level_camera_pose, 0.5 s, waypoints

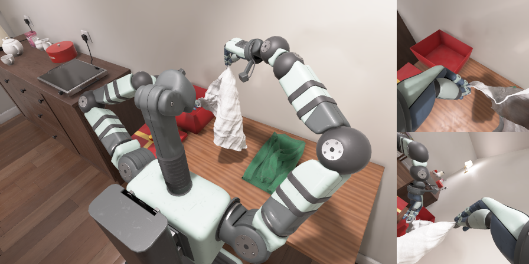R 52 399 750, -23 83 51, -56 -55 62, 0, tips 11 39 105, 18 41 105, 4 43 107, -10 38 103. L -75 618 842, 78 61 -14, 22 -48 -85, 0, tips 13 -38 104, 18 -43 106, 4 -39 106, -10 -38 103. Base. Camera 863, -8 67 73, 99 11 0
R513600438477583551444445562000t500500500i500500500m500500500r500500500 L481655461578561486522452415000t500500500i500500500m500500500r500500500 B500500500

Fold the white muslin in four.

R515601436471583547432448551000t507533482i498481490m501487493r500501499 L478649463576564487514464408000t504470483i498519491m501510494
